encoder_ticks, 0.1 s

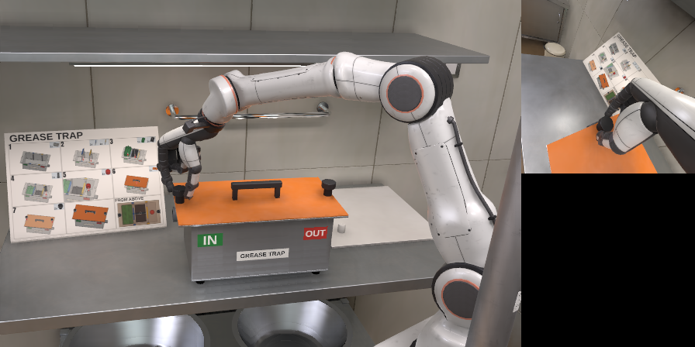R joints -18 20 87 -10 42 -11, 718 235 222, 0 1 -100, 95 30 0, 21, tips 21 37 177, 22 95 178, 9 63 98, -14 59 88, -31 57 79. Torso joints 518. Base. Camera -352 786 761, 74 -55 -38, -58 -81 5
1846,2278,3037,1931,2520,1925,21,21,37,177,22,95,178,9,63,98,-14,59,88,-31,57,79,518,0,0,2048

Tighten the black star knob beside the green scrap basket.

1846,2279,3036,1928,2522,1927,21,7,38,177,35,94,178,9,63,97,-14,59,87,-31,58,79,518,0,0,2048
